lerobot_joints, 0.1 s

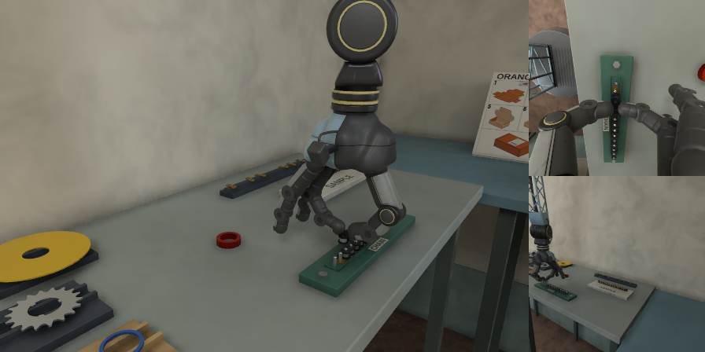R joints -4 33 6 138 -23 9 30, 477 72 914, 1 0 -100, 100 4 1, 6, tips 0 -18 158, 30 94 176, 0 12 160, -30 95 177. Torso joints 605. Camera 221 524 1159, 65 -70 -30, -74 -68 0
{"j1.pos": -4.1, "j2.pos": 33.3, "j3.pos": 6.3, "j4.pos": 138.1, "j5.pos": -23.0, "j6.pos": 9.0, "j7.pos": 29.8, "grip.pos": 4, "thumb_x.pos": 0.0, "thumb_y.pos": -17.7, "thumb_z.pos": 158.3, "index_x.pos": 30.3, "index_y.pos": 94.3, "index_z.pos": 175.8, "middle_x.pos": 0.0, "middle_y.pos": 11.8, "middle_z.pos": 160.3, "ring_x.pos": -30.3, "ring_y.pos": 94.5, "ring_z.pos": 176.6, "t1.pos": 605.5}

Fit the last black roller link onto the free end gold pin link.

{"j1.pos": -3.8, "j2.pos": 34.2, "j3.pos": 6.8, "j4.pos": 137.9, "j5.pos": -23.4, "j6.pos": 8.6, "j7.pos": 29.1, "grip.pos": 0, "thumb_x.pos": 0.0, "thumb_y.pos": -12.0, "thumb_z.pos": 155.1, "index_x.pos": 30.3, "index_y.pos": 94.4, "index_z.pos": 175.7, "middle_x.pos": 0.0, "middle_y.pos": 4.4, "middle_z.pos": 155.3, "ring_x.pos": -30.3, "ring_y.pos": 94.4, "ring_z.pos": 176.7, "t1.pos": 605.6}
